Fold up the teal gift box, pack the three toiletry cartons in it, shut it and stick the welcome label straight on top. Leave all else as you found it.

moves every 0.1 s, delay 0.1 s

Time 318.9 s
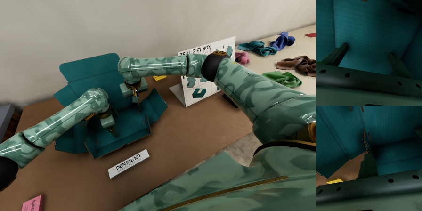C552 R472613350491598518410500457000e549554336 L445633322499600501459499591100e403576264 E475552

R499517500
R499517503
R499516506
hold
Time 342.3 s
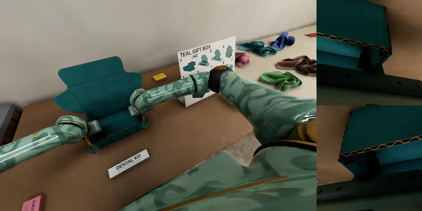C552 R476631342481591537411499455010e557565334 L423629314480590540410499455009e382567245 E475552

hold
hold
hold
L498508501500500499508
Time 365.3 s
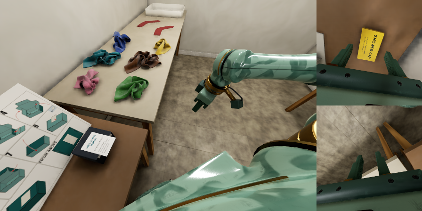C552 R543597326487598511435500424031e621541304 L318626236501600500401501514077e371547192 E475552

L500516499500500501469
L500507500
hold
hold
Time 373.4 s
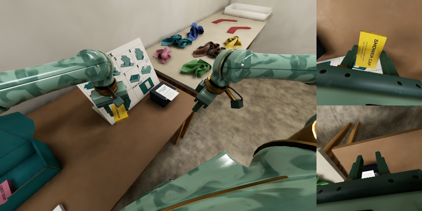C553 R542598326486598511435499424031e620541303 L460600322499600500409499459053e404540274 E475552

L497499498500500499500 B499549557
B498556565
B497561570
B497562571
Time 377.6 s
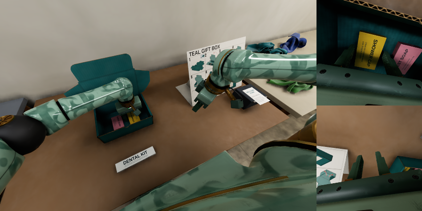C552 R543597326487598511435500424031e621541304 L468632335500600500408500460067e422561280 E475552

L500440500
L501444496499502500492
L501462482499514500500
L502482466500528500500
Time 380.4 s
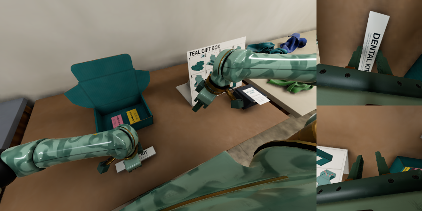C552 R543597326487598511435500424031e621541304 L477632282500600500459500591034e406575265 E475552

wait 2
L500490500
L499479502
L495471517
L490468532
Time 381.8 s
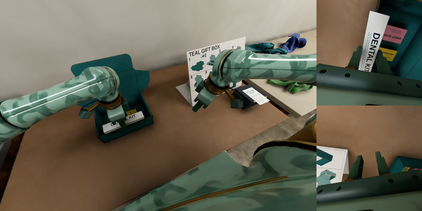C552 R543597326487598511435500424031e621541304 L463606316500600499459501591034e405555273 E475552

L490505530
hold
hold
L500500499
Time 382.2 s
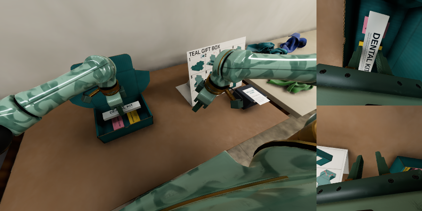C553 R543597326487598511435500424031e621541304 L459607329500600499460501591034e410556276 E475552

L500503500e501506499
L500516500
L500531499
L500539499
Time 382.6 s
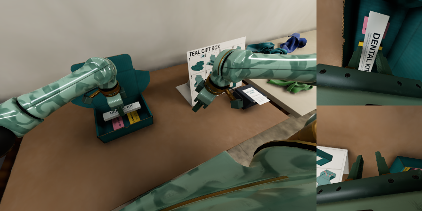C552 R543597326487598511435500424031e621541304 L459610329500600500459500591034e410559275 E475552

L501538499
L501530500
L500521500501500500515
L500510499
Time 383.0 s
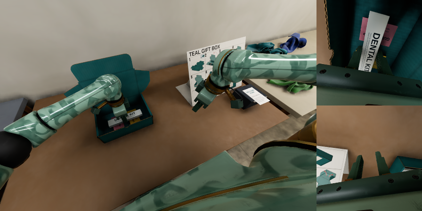C552 R543597326487598511435500424031e621541304 L459625329500600500460501591034e413568273 E475552

L500503499
hold
hold
hold
R482489506499503499469 L500480499
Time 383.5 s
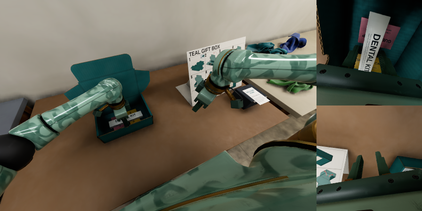C552 R543597326487598511435500424031e621541304 L459628329500600500460500591049e413570273 E475552

R465478512498505499500 L500460500
R455471514498506499500 L499450501
R456471513498507498500 L499452499499498499460
R457470512498507498500 L496462491499486498460
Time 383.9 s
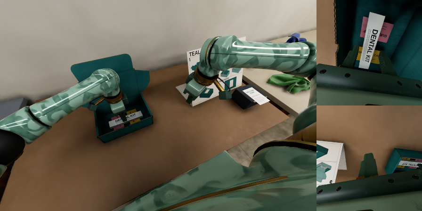C553 R531590330489599510430499428000e610540317 L459615329500600501460500591049e411562274 E475552

R457470511498507499500 L491475483498472496471
R456470511499507499500 L486486479497465495500
R457470511499507499500 L484491478497464495500
R457470512498506499500 L483495478497464495500e473496479
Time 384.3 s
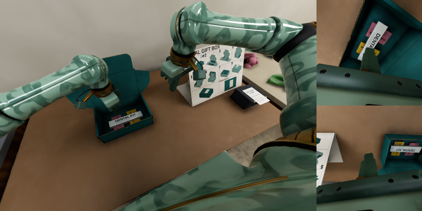C552 R513578335492599508423499436000e590533330 L456604324505600500432503574000e402553272 E475552

R458471513498506499500 L482498478497464495500
R457473515498507499500 L481501479497463494500
R456474516498507499500 L480503480497464494500
R456476517499506499500 L480505482497464495500
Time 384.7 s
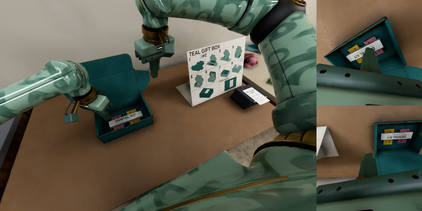C552 R495566341495600505417499444000e570523334 L448603315512599501405511530000e391552262 E475552

R456477518499506499500 L479507484497464495500
R456479520499507499500 L477508486498464495500
R456481521499507499500 L478508489498467495500
R458482522499506499500 L486505493498479497500
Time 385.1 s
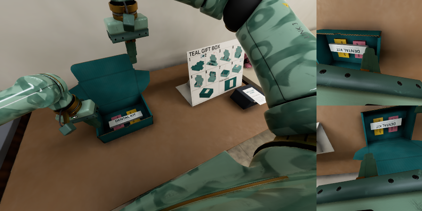C552 R477556348498600502412499452000e548515333 L439606308518598506404519478000e381551250 E475552

R461484521499506499500
R474490515500504500500
R489496506
hold
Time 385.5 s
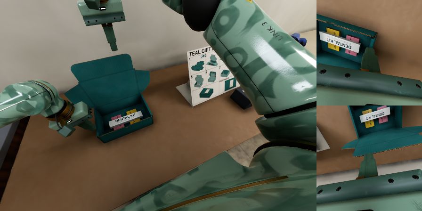C552 R461550356500600499409500459000e524513325 L436607307519598508411521460000e379552246 E475552

hold
hold
hold
hold
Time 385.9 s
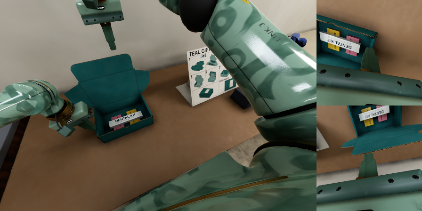C552 R461550357500600500409500459000e523513325 L436607307519598508411521460000e379552246 E475552

R501498498
hold
R500498499
hold
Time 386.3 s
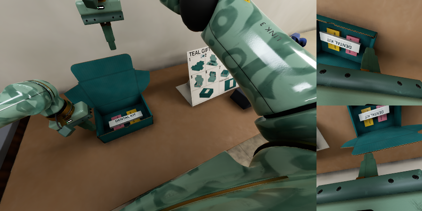C552 R461549356500600500409500459000e524513325 L436607307519598508411521460000e379552246 E475552

hold
R500507500 L500509500
R500514501 L500517500
R500516501 L500518500
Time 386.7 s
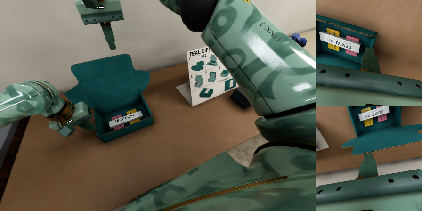C552 R461550357500600500409500459000e524513325 L436608307519598508411521460000e379552246 E475552

R501512500 L500513500
R503507494 L500507499
R506505487
R508504482
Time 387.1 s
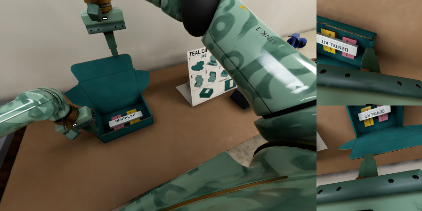C552 R461556356500600500409500459000e526516327 L436614307519598508411521460000e380556246 E475552

R510506479
R511512476
R511520475
R510531477
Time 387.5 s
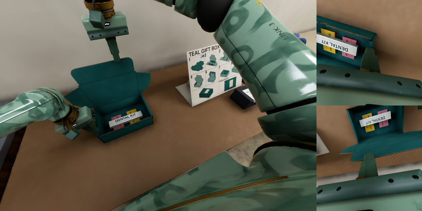C552 R465557348499600501409500459000e535515330 L435614307519598509411521460000e379556246 E475552

R508543481 L500502501
R505546489498500499500
R502539493
R500532500
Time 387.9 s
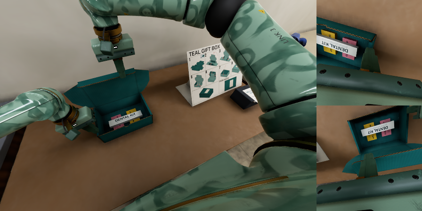C552 R468569340500600501409500459000e541520333 L436614307519598508411521460000e380556245 E475552

R498527505
R496521509
R496516510e495515501
R497509507
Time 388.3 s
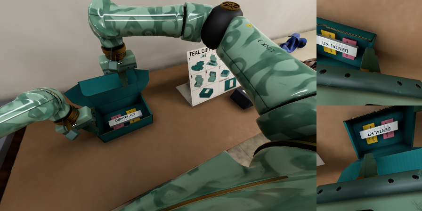C552 R468581341500600500409500459000e540527335 L436614307519598509411521460000e380556246 E475552

R501503500
R511497482
R523493468501498501500 L498498500501502500500
R533492481502486506500 L491482501507513500500
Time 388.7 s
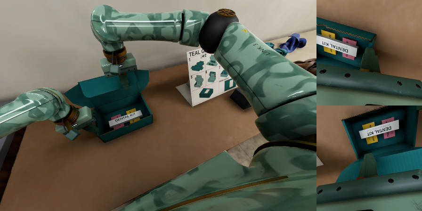C552 R469583340500600500409500459000e542529335 L436614307519598508411521460000e380556246 E475552

R539493503504473511500 L484462502513526500500
R542494516505466513500 L480450503516532500500
R541494519505465513500 L480449503516533500500
R535494521505465514500 L479451505517533500500
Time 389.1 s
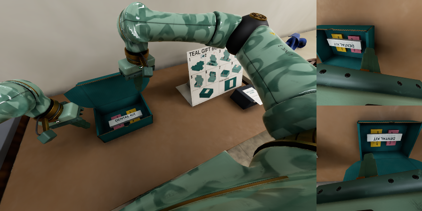C552 R483580338485599503427491432000e564533337 L430601308524596516404525493000e376552239 E475552

R529494524505465514540e546530489 L479454507517533500540
R520494528505465514500 L478461514516533500500
R512494532505465513500 L476468521516533500500
R501494537506465514500 L474477529516533499500
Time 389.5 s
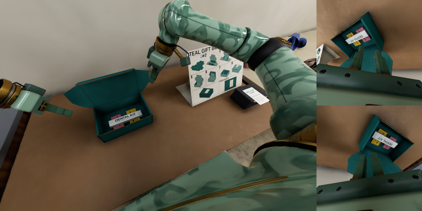C552 R496577348464593498471487405030e583545333 L421582311534591525413521543040e373548233 E475552

R494494540506465514500 L473485535517533499500
R489493542506465514500 L472490540517533500500
R489493540505468513500 L473493540516531500500
R492495525504479509500 L483496526511520500500
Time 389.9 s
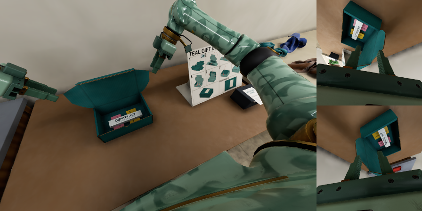C552 R495574364451585483523494403040e578550334 L410574325548584524444508583040e377550243 E475552

hold
hold
hold
hold
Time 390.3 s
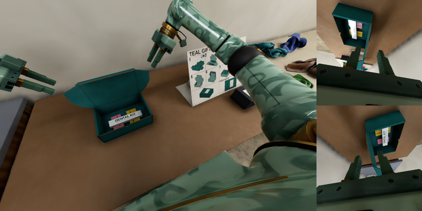C552 R493573371448582476541500409040e571550335 L406573332553582523460500592040e381550250 E475552

R500501501500500500500
L500500500
R500499499
hold
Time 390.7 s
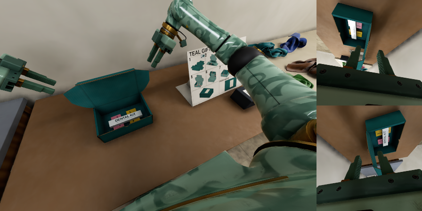C552 R493573371448582477541500409040e571550335 L406573332553582523460500591040e381550250 E475552

hold
hold
R493514496500499500500 L507514500500499500500
R486528494500498500482 L513528501500498500482
R486533494 L513533502
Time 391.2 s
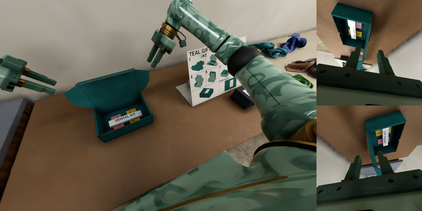C552 R492575370448582476541500409040e570552335 L407575332553582524459500591040e381551250 E475552

R491526496500500500474 L508526503500500500470
R497515498 L505515501
L503508500
hold
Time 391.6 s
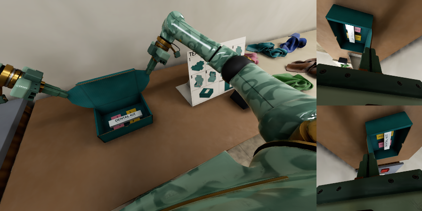C552 R488584369448582476542500409002e568557335 L410585333553582524458500591002e382557249 E475552

R498506499499501499500 L502508502499498500500
R499506495499509499500 L504508498499490500500
R501506490500520499500 L507507493499480501500
R501507484500534499500 L512508489499466501500
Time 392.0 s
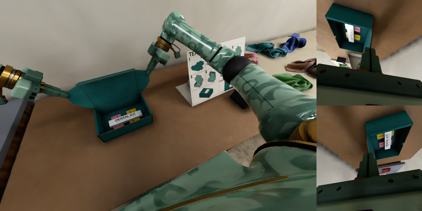C552 R488584369446582479537500407002e570558334 L410585333551581527453500588002e381557247 E475552

R500507479500544499500 L517508487498456500500e487506465
R497506476499547500500 L521507488498453499500e492502477
R494505477498547501500 L522507491498454499500e498498495
R490505480498546501500 L522507496498454498500e504497514
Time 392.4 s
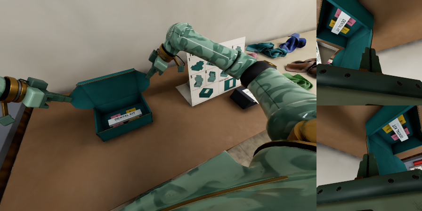C552 R488585361444582513480502402002e585559330 L416585328527582551413498549002e375559235 E475552

R487504483498545500500 L522507499498454498500e512496532
R484503485498546500500 L522507502498453498500
R481502488499548500500 L522506506498451498500
R481501490500547501500 L520505509499453499500
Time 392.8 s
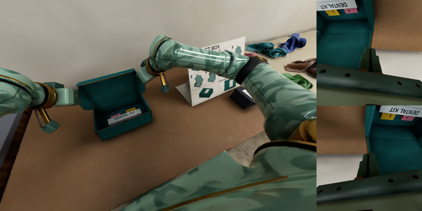C552 R484586353463582544424500435003e575556334 L425585326490582557401499484003e379556245 E475552

R487500495500531501500 L512504507500468500500
R496500499500510500500 L503503503500489500500
R508500504499484499500 L491503497500516499500
R517501508499463499500 L481504493500537499500
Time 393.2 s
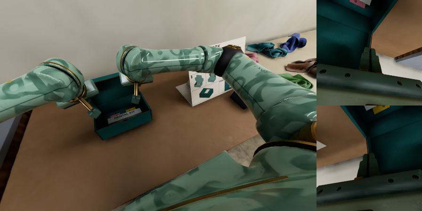C552 R478586350484582555404500473002e557550337 L431586328467582548417500444002e389549261 E475552

R520501513500454499500 L476503494500546500500
R517501516500454500500e554516484 L475503498500546500500
R514501517499459500522 L477502501501541500522
R509501511500474500500 L485502501501525500500
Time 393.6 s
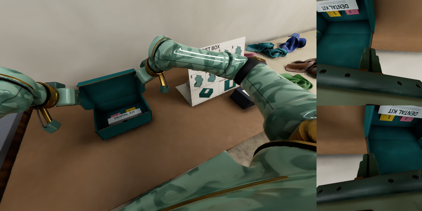C552 R485586355456582537435500424002e579558332 L424586326500582557400500501002e377557241 E475552

hold
hold
R504497498500500500500 L499497495500500500500
R518489493499498500500 L494488481500502500500
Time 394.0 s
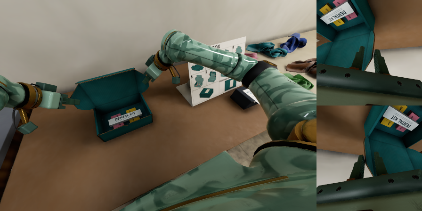C552 R487586357449582526454500411024e585559330 L420586326513582556403500523024e376558235 E475552

R530482490497499498476 L488482471497501499476
R529490502488506492500 L480491479485494495500
R519504517477514485500 L476506496473486492500
R506514524472518481500 L478514511467482490500
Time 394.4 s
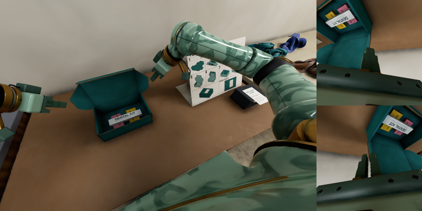C552 R496581356453586522453496412000e590554329 L415582318514586550402504521000e372553230 E475552

R498513521471519480500 L486514515466481490500
R489511514472519480500 L497511517466482490500
R483509509473518480500 L505510519468482491500
R481509507478516483500 L507509519473485493500
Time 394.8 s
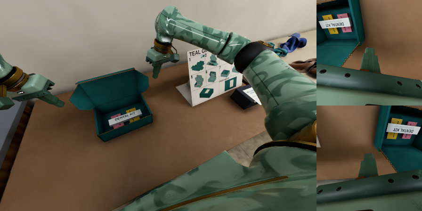C552 R496587364480598491428479433000e571546336 L409587323519598509403520489000e380546249 E475552

R483507506482513487500 L507508516477487494500
R486505504484512488500 L507506514480489495500
R490503502489508492500 L505503510487492497500
hold
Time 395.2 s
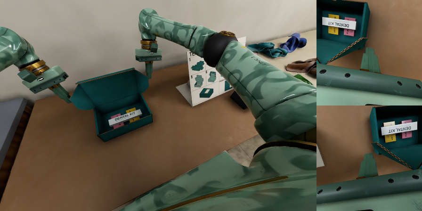C552 R489590366497593464413480455000e544541336 L412590330529593479409520463000e397541269 E475552

hold
hold
hold
hold
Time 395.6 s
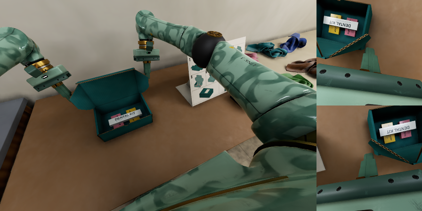C552 R488590367498592460411480459000e538541335 L412591332531592476411519459000e401541273 E475552

R498502494499500499500 L506502498499500499500
R496503488498500499500 L513504497498501499500
R492503484 L518503497
R489501483 L521501498
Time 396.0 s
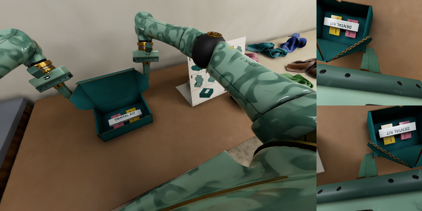C552 R487591364499591459411481459000e539541335 L415592331531591474411519459000e401542273 E475552

R486500484 L522499500
R484500486 L520500503
R489503491501500500500 L514503503
R495507495502501501500 L507507500502499501500
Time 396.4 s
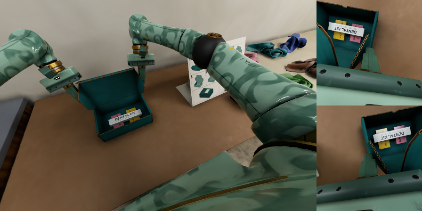C552 R482592358499591459411481459000e538542335 L423592331531591474411519459000e402542273 E475552

R501508495506502503500 L504508496507498503500
R503507493510502505500 L503507493511497505500
R505507490514503507500 L504506490514497506500
R505508489516504508500 L505507489516496507500
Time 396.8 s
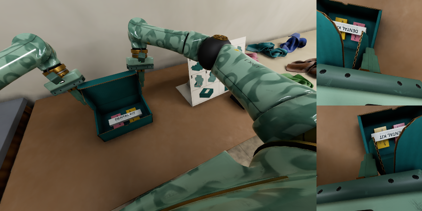C552 R481594356496594467411482459000e546544336 L425595330528594482411518459000e396544268 E475552

R505509489517504509500 L505509489517496508500
R504510489517503508500 L505509490517497508500
R505511488514502507500 L506510489514497507500
R506512486511502505500 L507511487511498505500
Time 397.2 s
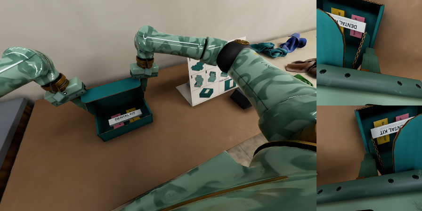C552 R483598352483598492411481459000e562547337 L427598326517598507411518459000e385547257 E475552

R509514484506501502500 L507513483505499503500
R510515481502500499500 L507515480501500502500
R512517482501500497500 L506517480498500502500
R513514484501498496500 L505518480498500502500
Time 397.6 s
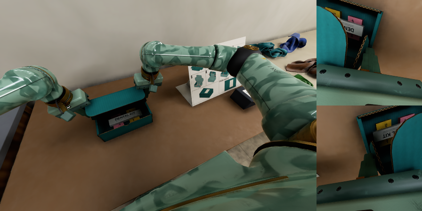C552 R486603345479598503411482459000e570550336 L430604319511598518410518459000e381550250 E475552

R513490491505486494500 L504517483498500502500
R512463499510474493500 L503514487
R510449501513467492500 L501511491499500501500
R506451499514465491540 L501509494
